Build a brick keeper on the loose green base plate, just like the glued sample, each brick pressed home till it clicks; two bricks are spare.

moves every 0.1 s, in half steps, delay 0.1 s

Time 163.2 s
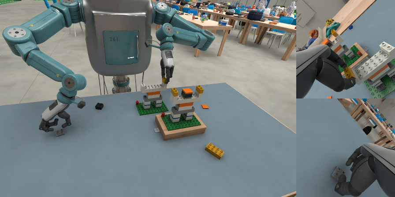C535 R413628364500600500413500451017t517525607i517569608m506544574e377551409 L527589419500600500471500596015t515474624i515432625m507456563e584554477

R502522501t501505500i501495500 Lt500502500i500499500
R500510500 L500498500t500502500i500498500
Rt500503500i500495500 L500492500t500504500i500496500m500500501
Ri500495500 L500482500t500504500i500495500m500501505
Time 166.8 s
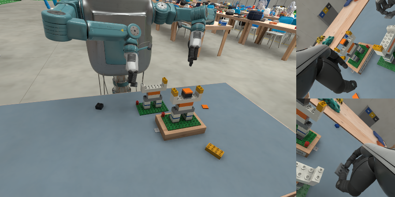C535 R494588405500600500507500400008t518530607i518562609m506545563e427531403 L557569431500600500510500599024t515480624i515425625m507456574e596529518

R590496544501468498500e562510523
R571512536501472498500e543540521
R549528524500478500500e527560518
R524532511e510546511
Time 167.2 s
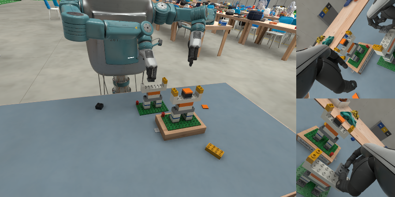C535 R511589413499600500528500404008t518530607i518562609m506545563e438537408 L557569431500600500510500599024t515480624i515425625m507456574e596529518

R507526503
R502516501
R500508500
R500502500501498498500
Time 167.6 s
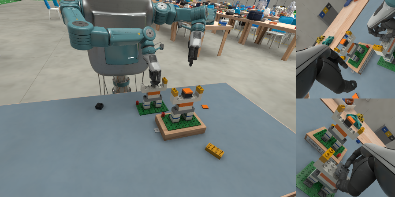C535 R513594414500600500531500405008t518530607i518561609m506545563e438541409 L557569431500600500510500599024t515480624i515425625m507456574e596529518

R498500499
hold
hold
R499506502
